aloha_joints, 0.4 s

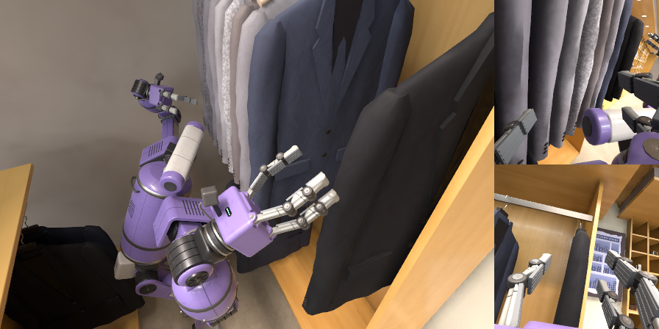R joints -5 102 129 74 -94 67 -6, 277 -615 1764, 87 0 49, 0 -100 0, 85. L joints 50 90 81 132 -53 79 65, 223 189 1488, 65 -76 -7, -67 -61 42, 128. Torso joints 435. Camera 67 -913 2100, 26 70 -66, 93 -38 -4
[0.881, 1.564, 1.409, 2.300, -0.923, 1.382, 1.134, 1.00, -0.086, 1.783, 2.245, 1.284, -1.637, 1.169, -0.113, 0.66, 0.435]

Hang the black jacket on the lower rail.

[0.881, 1.564, 1.409, 2.300, -0.923, 1.382, 1.134, 1.00, -0.026, 1.802, 2.203, 1.242, -1.648, 1.166, -0.150, 0.66, 0.435]
